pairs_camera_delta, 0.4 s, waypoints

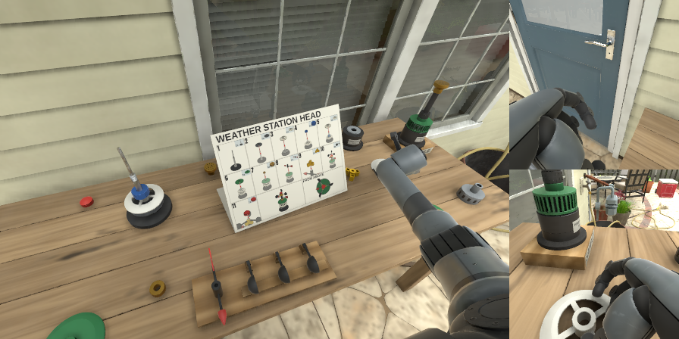R 518 -11 897, -16 21 96, 98 -6 18, 29, tips 18 15 108, 27 77 110, 6 43 75, -13 40 66. L -728 186 263, 28 24 93, 93 18 -32, 24, tips 17 -18 107, 26 -74 109, 6 -43 75, -13 -40 67. Base. Head -17 44. Camera 1402, 0 -72 -70

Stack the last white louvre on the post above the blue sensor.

R: position x=-3 y=+6 z=+17 rotation rx=+0.2 ry=+0.1 rz=-0.1 grip=-4 thumb thumb_x=+0 thumb_y=+4 thumb_z=-1 index index_x=+0 index_y=-4 index_z=-2 middle middle_x=+0 middle_y=+0 middle_z=-1 ring ring_x=+0 ring_y=+0 ring_z=-1 | L: position x=+0 y=+0 z=+1 grip=-1 thumb thumb_x=+0 thumb_y=+1 thumb_z=+0 index index_x=+0 index_y=+0 index_z=+0 middle middle_x=+0 middle_y=+0 middle_z=-1 ring ring_x=+0 ring_y=+0 ring_z=+0 | base forward=+0 left=+0 turn_left=+0.0
